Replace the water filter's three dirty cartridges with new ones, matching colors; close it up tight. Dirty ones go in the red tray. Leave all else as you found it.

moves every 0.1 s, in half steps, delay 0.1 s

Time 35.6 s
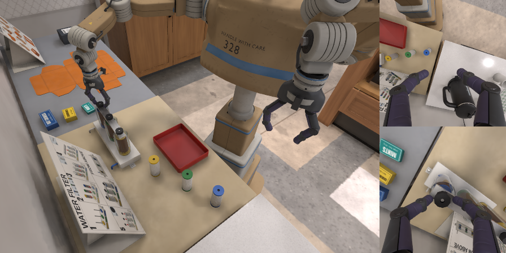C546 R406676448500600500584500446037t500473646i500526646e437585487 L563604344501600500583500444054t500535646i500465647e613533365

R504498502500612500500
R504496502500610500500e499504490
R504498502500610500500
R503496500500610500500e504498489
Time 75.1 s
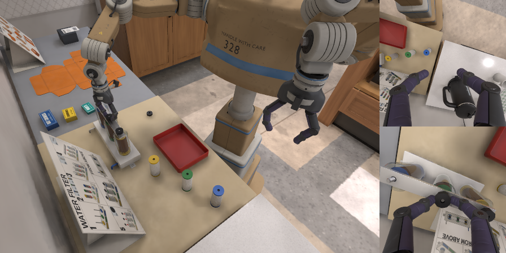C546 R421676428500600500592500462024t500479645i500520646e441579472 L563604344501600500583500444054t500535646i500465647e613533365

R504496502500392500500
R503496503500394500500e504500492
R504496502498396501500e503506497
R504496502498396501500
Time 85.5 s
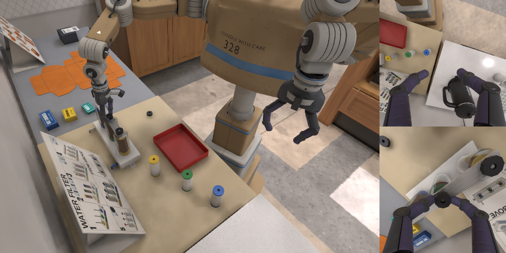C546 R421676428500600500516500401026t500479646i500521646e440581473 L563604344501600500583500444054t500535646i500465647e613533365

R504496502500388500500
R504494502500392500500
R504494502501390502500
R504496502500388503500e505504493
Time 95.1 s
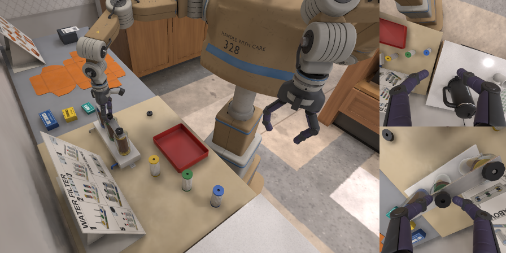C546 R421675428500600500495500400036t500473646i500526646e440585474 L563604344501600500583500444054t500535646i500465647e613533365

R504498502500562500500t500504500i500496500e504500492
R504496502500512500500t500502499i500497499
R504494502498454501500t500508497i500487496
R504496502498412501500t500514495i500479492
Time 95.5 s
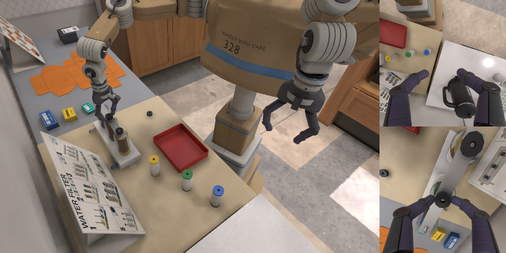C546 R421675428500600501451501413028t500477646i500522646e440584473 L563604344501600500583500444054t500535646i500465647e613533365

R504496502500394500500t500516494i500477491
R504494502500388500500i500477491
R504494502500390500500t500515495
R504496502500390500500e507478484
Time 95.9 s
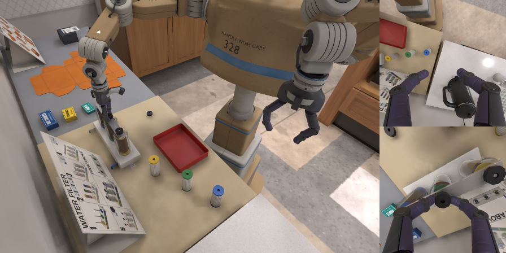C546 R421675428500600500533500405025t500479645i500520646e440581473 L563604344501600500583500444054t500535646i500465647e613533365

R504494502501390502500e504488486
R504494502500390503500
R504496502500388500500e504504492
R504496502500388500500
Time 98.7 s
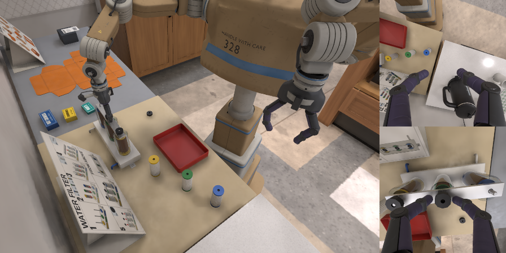C546 R421675428500600500463500593037t500473646i500526647e441579473 L563604344501600500583500444054t500535646i500465647e613533365

R503496503500612500500
R503496503500610500500
R504496502500610500500
R504498502502612499500e504510489
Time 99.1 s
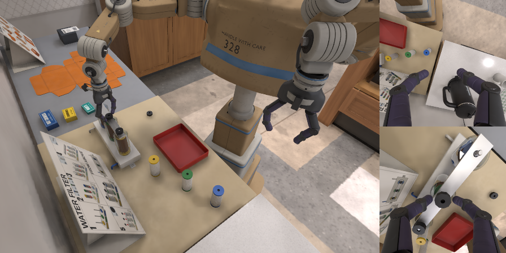C546 R420675428500600499544501590037t500473646i500527647e440583474 L563604344501600500583500444054t500535646i500465647e613533365

R504498502502612499500e504502486
R504496499500610500500
R504496499500610500500e504496489
R505498503500610500500
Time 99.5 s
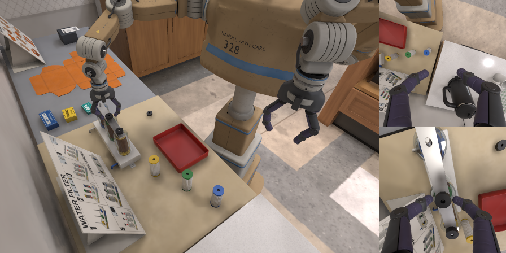C546 R421675428500600500596500527037t500473646i500527647e440585474 L563604344501600500583500444054t500535646i500465647e613533365

R504494502500608500500e502502493
R503496503500610500500e502498490
R503496500500612500500t500505500i500495500
R506496500500610500500e502504490
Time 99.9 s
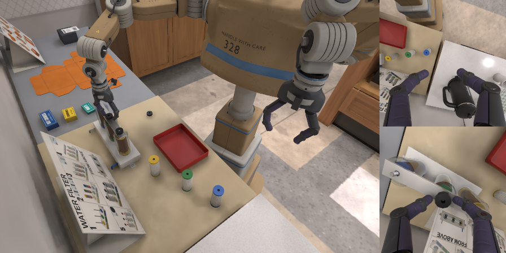C546 R421675428500600500584500446037t500473646i500527647e440584474 L563604344501600500583500444054t500535646i500465647e613533365

R504498502500602500500i500495500
R504496502500564500500i500498500
R504496502500514500500t500505499i500493498
R503496503500456500500t500511496i500483494e501490489
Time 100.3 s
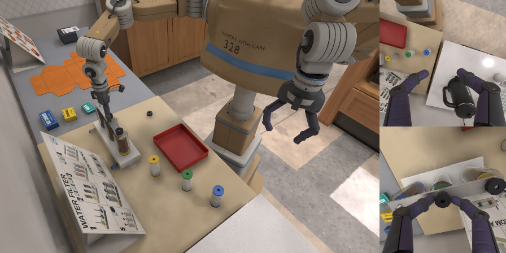C546 R421675428500600500531500405030t500477646i500523647e440585474 L563604344501600500583500444054t500535646i500465647e613533365

R504496502500412500500t500517494i500475490
R504496502500396500500t500515494
R504496502500390500500t500515495
R504494502500390500500
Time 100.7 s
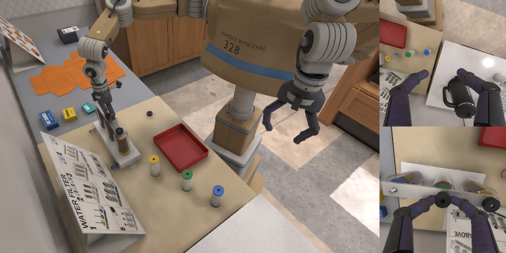C546 R421675428500600500581500441025t500479645i500520646e440582473 L563604344501600500583500444054t500535646i500465647e613533365

R504496502500390500500
R504496502498390501500t500516494
R504496502498392501500
R503496503500390500500e504494489
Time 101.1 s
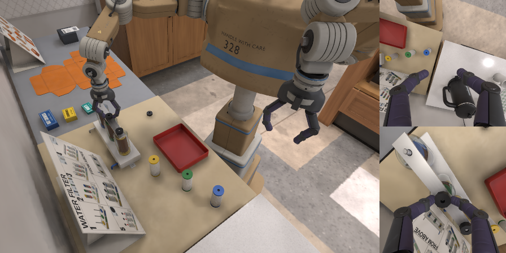C546 R421675428500600500598500520025t500479645i500520646e441579473 L563604344501600500583500444054t500535646i500465647e613533365

R504496502501390502500
R504496502500392503500e500500494
R503496503500392500500e499508496
R503496503500390500500
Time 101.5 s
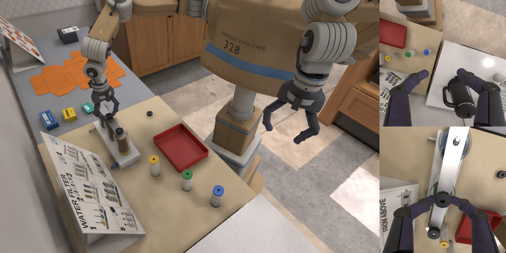C546 R421675428500600500560500580025t500479645i500520646e441578472 L563604344501600500583500444054t500535646i500465647e613533365

R504496502500390500500e502506493
R501496502500390500500
R501496502500392500500e501504492
R504496502498392501500
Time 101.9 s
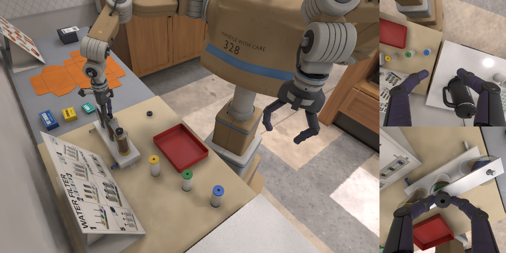C546 R421675428501600500482500598025t500479645i500520646e441578472 L563604344501600500583500444054t500535646i500465647e613533365

R504496502498400501500e502500496
R503496500500436500500
R501496502500478500500
R504496502
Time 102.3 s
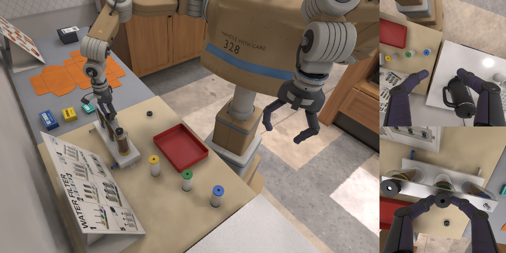C546 R421675428500600500423500564025t500479645i500520646e441578472 L563604344501600500583500444054t500535646i500465647e613533365

hold
hold
R503488500
R504478502
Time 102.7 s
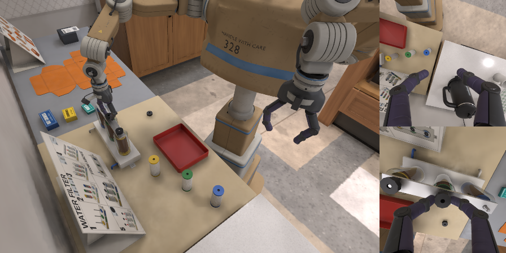C546 R421675428500600500423500564025t500479645i500520646e441578473 L563604344501600500583500444054t500535646i500465647e613533365

R504472502
R504474502
R504482502
hold
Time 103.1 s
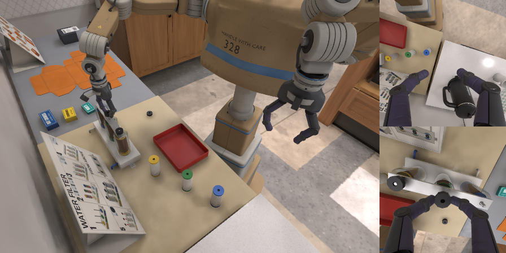C546 R421671428500600500423500564025t500479645i500520646e441575474 L563604344501600500583500444054t500535646i500465647e613533365

hold
hold
R507490505
R515486508500504500500
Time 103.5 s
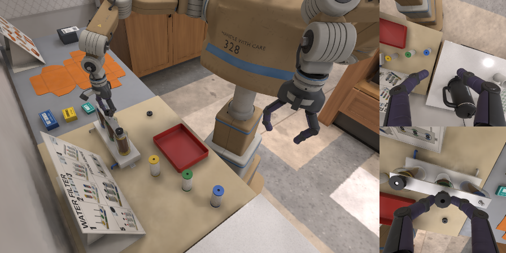C546 R421670428500600500423500564025t500479645i500520646e441575474 L563604344501600500583500444054t500535646i500465647e613533365

R531502518500510500500
R551524530500516500500
R566540541500522500500
R577550548500528500500
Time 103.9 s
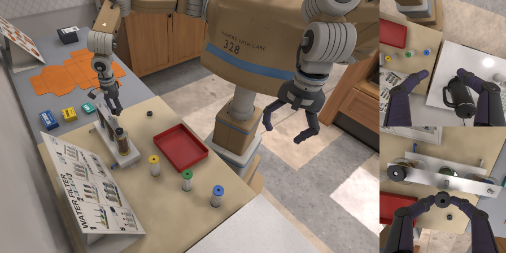C546 R431674434500600500431500572025t500479645i500520646e438577481 L563604344501600500583500444054t500535646i500465647e613533365

R582556551500530500500
R581554549500528500500
R584554550500528497500
R581554549500528497500
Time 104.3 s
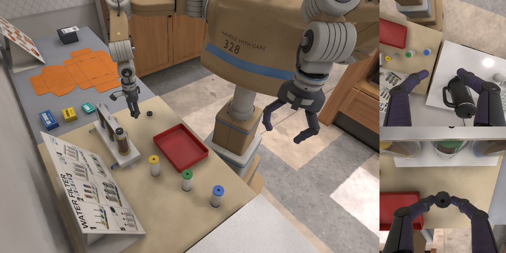C546 R446685443500600500446500584025t500479645i500520646e437583486 L563604344501600500583500444054t500535646i500465647e613533365

R582556551500528500500e503540500
R581554549500528500500e505540493
R581554549500528500500e508546491
R580554548500528500500
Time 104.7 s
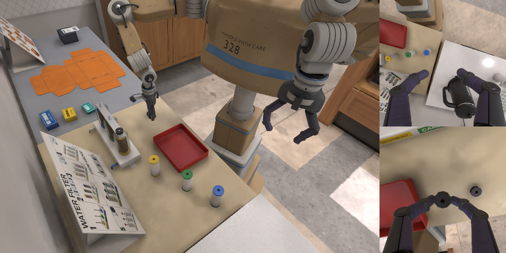C546 R466700455500600500468499595025t500479645i500520646e438595486 L563604344501600500583500444054t500535646i500465647e613533365

R578552546499528498500
R576552546499526498500
R557544536500518500500
R532534520500510500500
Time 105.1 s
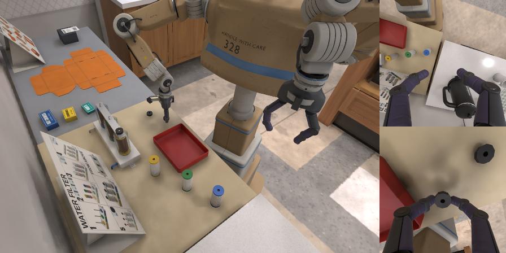C546 R481711464500600500486500599025t500479645i500520646e442607485 L563604344501600500583500444054t500535646i500465647e613533365

R513524510
R505516503t500512496i500482494
Rt500504499i500494499
R501500502t500499500i500501500
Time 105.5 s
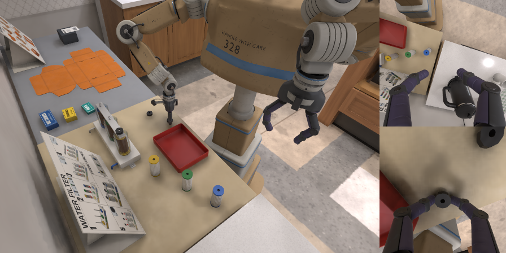C546 R483716465500600500488500599025t500479645i500521646e443610485 L563604344501600500583500444054t500535646i500465647e613533365

Rt500497500i500503500
Rt500496500i500504500
Ri500503500
Ri500503500
R501496502t500499500i500503500
R501482502t500499500
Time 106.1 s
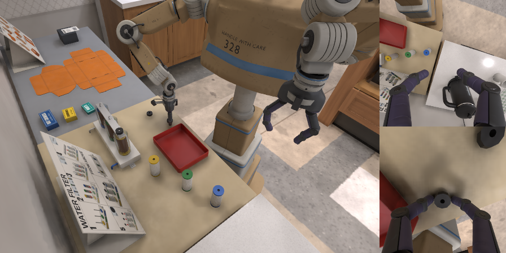C546 R483716465500600500488500599033t500475646i500525646e443610485 L563604344501600500583500444054t500535646i500465647e613533365

R500464497498502501500
R493440488498508501500t500499500
R482420476500516500500
R471422459502526499500
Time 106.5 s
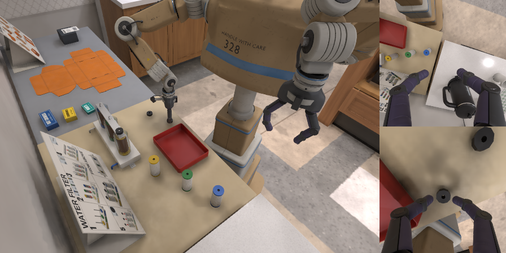C546 R482709464500600499490501600036t500474646i500526646e442606486 L563604344501600500583500444054t500535646i500465647e613533365

R460434450503534500500t500499500
R455444444501538502500
R455452441500538500500
R455454441500538500500
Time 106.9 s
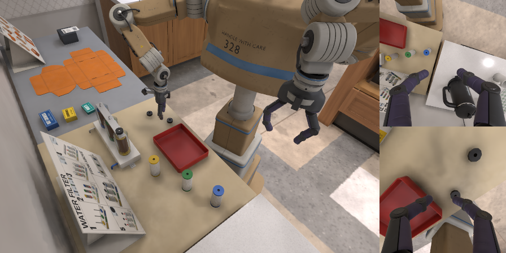C546 R472693452500600499517501599037t500473646i500526646e439593484 L563604344501600500583500444054t500535646i500465647e613533365

R455456441501538502500
R457456442501538502500
R457456442500538500500
R458456444500536500500
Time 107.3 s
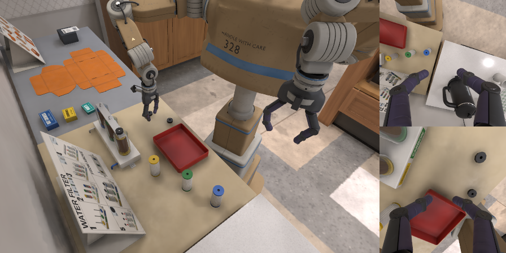C546 R463685441500600500542500591037t500472646i500526646e439589481 L563604344501600500583500444054t500535646i500465647e613533365

R457456442500538500500
R457456442500538500500e509472461
R456456445501538502500e515462456
R455456444500538503500e515462456
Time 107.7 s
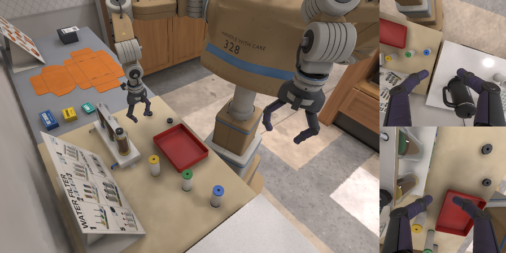C546 R453676429501600500566499575037t500472646i500526646e440583475 L563604344501600500583500444054t500535646i500465647e613533365

R457456442498538501500e521470454
R457454442498538501500e526470450
R456458445500536503500e532480442
R465478456501528502500e530498446
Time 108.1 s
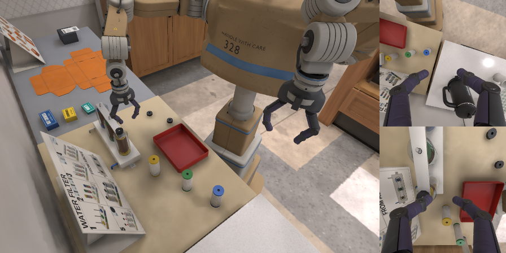C546 R442667416501600500585499553037t500472646i500526646e444576466 L563604344501600500583500444054t500535646i500465647e613533365

R477504467498522501500e525512458
R487536485498512501500
R497552497
R501546502
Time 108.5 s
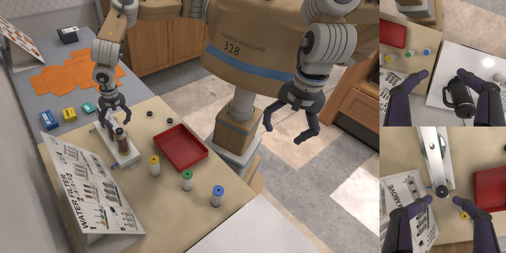C546 R436668408501600500592499538037t500472646i500526646e448577457 L563604344501600500583500444054t500535646i500465647e613534366

R503532503
R503514503
hold
hold
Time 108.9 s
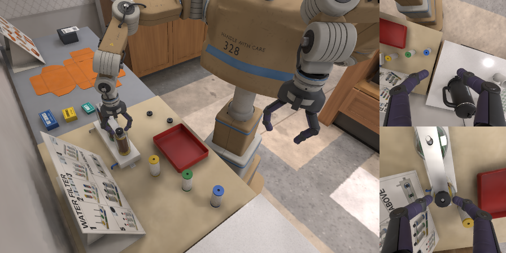C546 R436676408500600500592500539037t500472646i500526646e449582456 L563604344501600500583500444054t500535646i500465647e613533366

R504498502500544500500
R504498502500590500500
R503498503500606500500
R501498504500604500500e503510495
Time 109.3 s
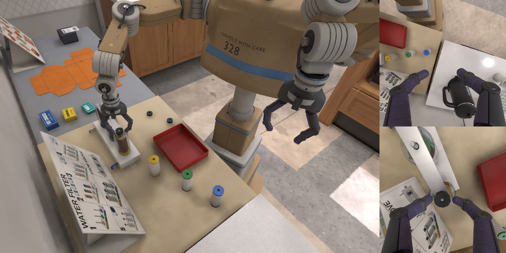C546 R436676408500600500600500506037t500472646i500526646e449584456 L563604344501600500583500444054t500535646i500465647e613533366

R501498504500606500500e505500493
R503496503500606500500
R504496502500604500500e506500492
R503498503500604500500
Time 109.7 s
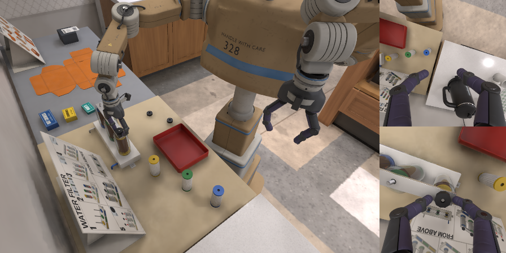C546 R436676408500600500574500433037t500472646i500526646e448586457 L563604344501600500583500444054t500535646i500465647e613533366

R504496502500606500500e506500492
R504496505500606500500
R503496503500606500500e506504495
R503498503500608500500t500504500i500496500e508500494
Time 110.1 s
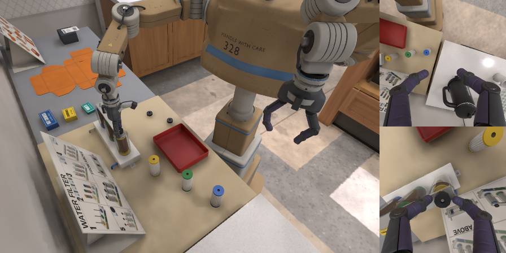C546 R436676408500600500506500400037t500472646i500526646e449586456 L563604344501600500583500444054t500535646i500465647e613533366

R504496502500608500500e508498494
R503496503500598500500t500504500
R503498503500558500500t500504500i500496500
R503498503500512500500t500504500i500496500
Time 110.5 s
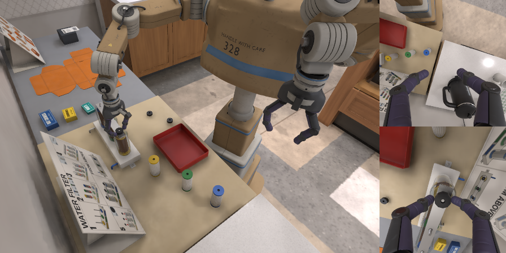C546 R436676408500600500433500426030t500476646i500523646e449586456 L563604344501600500583500444054t500535646i500465647e613534366

R503496503500456500500t500505499i500492498e508490494
R503496503500412500500t500510496i500484494
R504498502500396500500t500515494i500477491
R504496502498392501500
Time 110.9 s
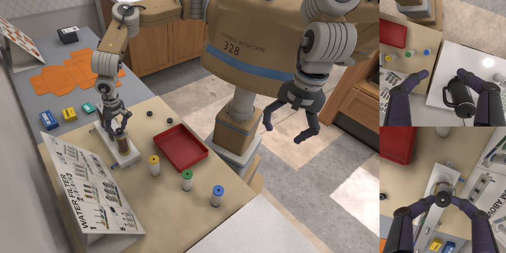C546 R436676408500600501454501411025t500479646i500521646e449584456 L563604344501600500583500444054t500535646i500465647e613533366

R504496502500392500500t500515494i500477491
R504496502500392500500
R504496502500392500500t500515495
R504496502500392500500
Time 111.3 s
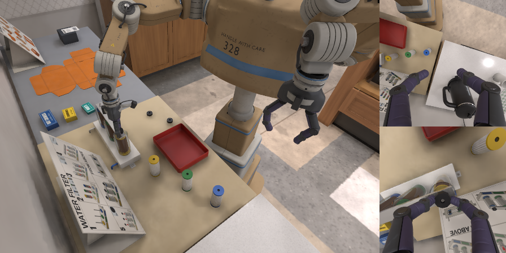C546 R436676408500600500543500410024t500479645i500520646e449580455 L563604344501600500583500444054t500535646i500465647e613533366

R504496502500392500500e504500492
R503496503500392500500
R503496503500392500500e502502493
R503496503500394500500e500508494
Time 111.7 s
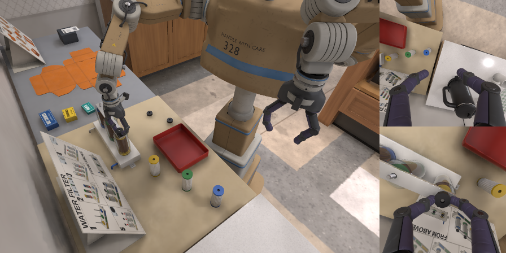C546 R436676408500600500595500469024t500479645i500520646e450579455 L563604344501600500583500444054t500535646i500465647e613533366

R503496503500390500500
R503496503498392501500e505500496
R503496503498394501500e503504497
R503496503500392500500e500508494
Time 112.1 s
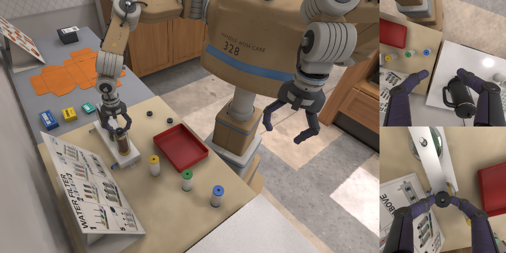C546 R436676408500600500588500548024t500479645i500520646e449579455 L563604344501600500583500444054t500535646i500465647e613533366

R503496503500392500500
R503496503500392500500e502502493
R503496503498392501500e503508497
R503496503500390500500e505508493
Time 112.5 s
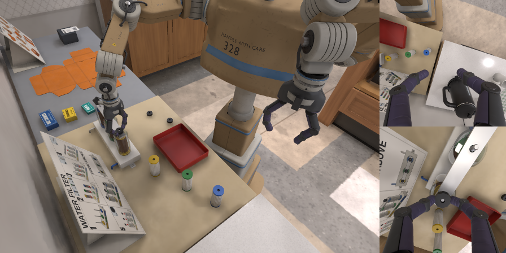C546 R436676408500600500535500594024t500479645i500520646e449579455 L563604344501600500583500444054t500535646i500465647e613533366

R503496503501392502500
R504496502498390501500e506502495
R503496500500392500500e504508492
R501496502500390500500
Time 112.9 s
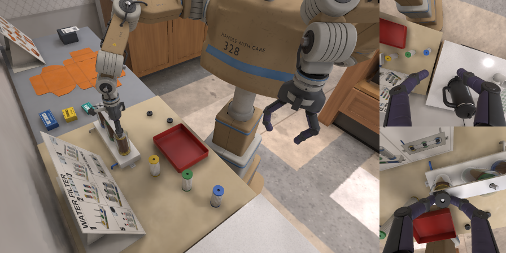C546 R436676408500600500456500590024t500480645i500520646e449579455 L563604344501600500583500444054t500535646i500465647e613533366

R504496502500390500500
R504496502498398501500t500511496i500483494
R504496502500434500500t500504499i500494499
R504496502500478500500t500499500i500501500
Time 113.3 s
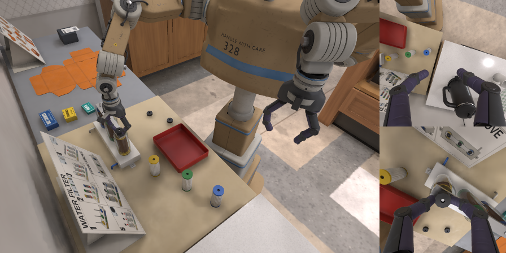C546 R436676408500600500405500530024t500480645i500520646e450577455 L563604344501600500583500444054t500535646i500465647e613533366

R501496502500496500500t500497500i500503500
Rt500495500i500504500
R503498503
Rt500497500
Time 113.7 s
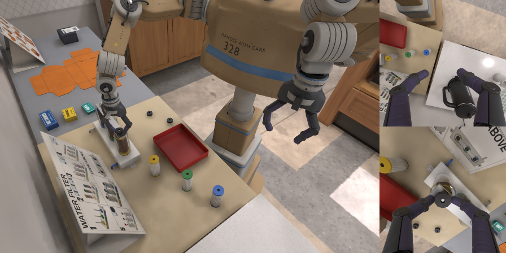C546 R436676408500600500402500520030t500476646i500523646e451576454 L563604344501600500583500444054t500535646i500465647e613533366

R503498503500508500500i500502500
R503498503500544500500t500499500
R503498503500582500500t500499500
R503496503500600500500i500501500
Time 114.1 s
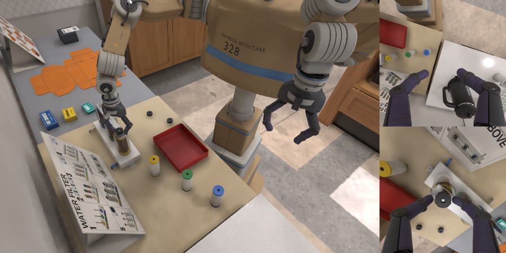C546 R436676408500600500409500542036t500473646i500526647e450578455 L563604344501600500583500444054t500535646i500465647e613533366

R503496503500602500500
R503498503500602500500
R503498503500604500500
R503498503500602500500
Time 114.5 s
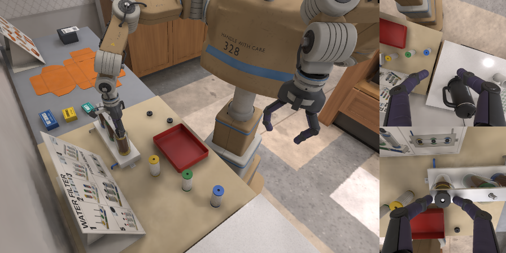C546 R436676408500600500464500593037t500473646i500527647e449582456 L563604344501600500583500444054t500535646i500465647e613533366

R503496503501602502500
R503496503501604502500
R504498502500602500500e506512495
R504498502500600500500e507500489
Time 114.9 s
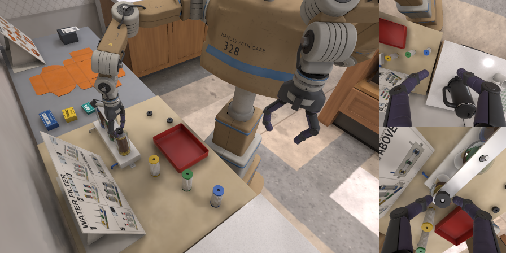C546 R436676408500600500531500595037t500473646i500527647e448585457 L563604344501600500583500444054t500535646i500465647e613533366

R503496503500600500500
R503496503500604500500e505504493
R503498503500602500500e506500492
R504496502500604500500
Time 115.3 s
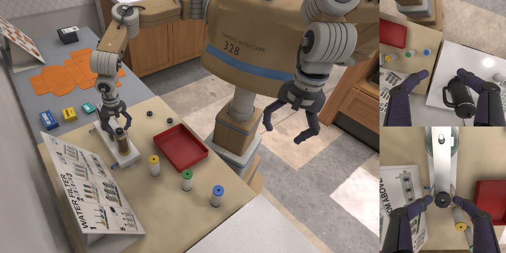C546 R436676408500600500588500547037t500473646i500527647e448586457 L563604344501600500583500444054t500535646i500465647e613533366

R504496502500604500500e506502492
R504498505500604500500e505498493
R503496503500602500500e505498490
R503496503500602500500e505500490
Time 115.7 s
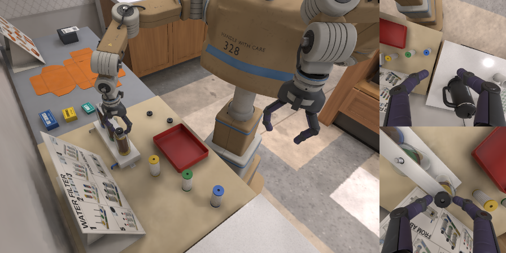C546 R436676408500600500592500462037t500473646i500527647e449585456 L563604344501600500583500444054t500535646i500465647e613533366

R504496502500602500500
R504498502500602500500e505506493
R501498504500602500500t500504500i500495500e505496493 Le493502501
R503496503500602500500
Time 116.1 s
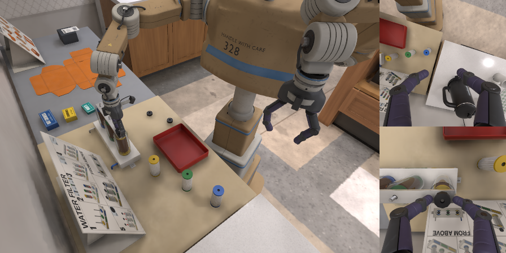C546 R436676408500600501540501408038t500473646i500527647e449585456 L563604344501600500583500444054t500535646i500465647e613534366

R503496503498596501500t500504500i500501500e503498495
R503500503500560500500t500504500i500503500
R501496502500512500500t500501500i500497499
R504496502500456500500t500505498i500487497
